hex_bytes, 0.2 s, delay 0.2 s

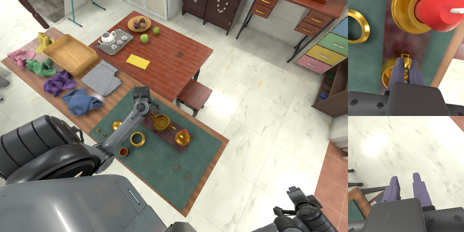R 531 661 -102, 50 82 26, 46 0 -89, 26. L -156 775 340, 0 100 0, 58 0 81, 11. Base. Camera 978, 0 93 37, 100 0 0

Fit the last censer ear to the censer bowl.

800800800800800800B888007FC836800800800FEA800800800
